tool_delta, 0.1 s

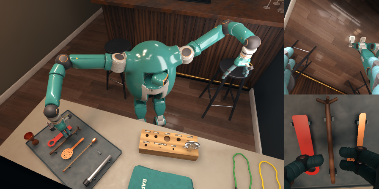R -491 963 506, -2 100 -5, 80 -1 -61, 23, tips 0 -21 129, 12 19 130, -12 20 130. L 581 739 797, 0 100 0, -98 0 -19, 126, tips 0 75 145, 12 -74 147, -12 -74 147. Base. Camera 1048, -1 76 65, 100 1 0

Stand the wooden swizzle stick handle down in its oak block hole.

R474500531500500499502t500499501i500502501m500501501 L500500500 B500500500
